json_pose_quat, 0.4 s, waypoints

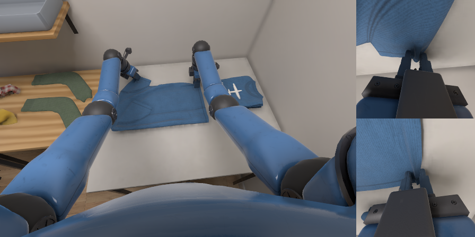R 689 -177 794, 0 0 -100, 100 1 0, 21. L 778 162 799, 35 -24 -90, 57 82 0, 23. Base. Camera 94 -7 1483, 48 -5 -87, -11 -99 0
{"right": {"position": [0.689, -0.177, 0.794], "rotation": [0.001, -0.704, -0.710, 0.002], "gripper": 0.021}, "left": {"position": [0.778, 0.162, 0.799], "rotation": [0.209, 0.290, 0.932, -0.064], "gripper": 0.023}, "base": [0.000, 0.000, 0.000]}

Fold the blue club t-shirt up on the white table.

{"right": {"position": [0.689, -0.177, 0.791], "rotation": [0.000, -0.704, -0.710, 0.001], "gripper": 0.018}, "left": {"position": [0.779, 0.162, 0.797], "rotation": [0.208, 0.291, 0.931, -0.064], "gripper": 0.019}}
